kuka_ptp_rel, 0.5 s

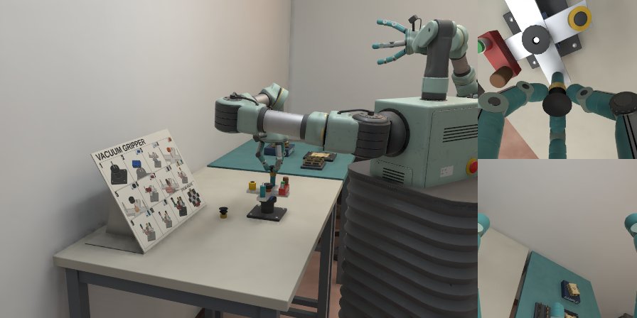R joints 90 58 -19 129 -124 90 -85, 424 -218 561, 82 57 -7, 58 -81 12, 142, tips 0 -82 147, 71 41 147, -71 41 147. L joints 96 43 -88 109 -122 116 74, 467 200 148, -1 0 -100, 69 72 0, 23, tips 0 19 146, 17 -10 146, -17 -9 146. Torso joints 357. Base. Camera -740 1062 538, 83 -50 -24, -51 -86 1

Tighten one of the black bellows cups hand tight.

L: PTP_REL {A1 5.33, A2 -0.17, A3 -7.64, A4 0.18, A5 5.90, A6 -7.31, A7 -59.18}
L: GRIP(8.3)
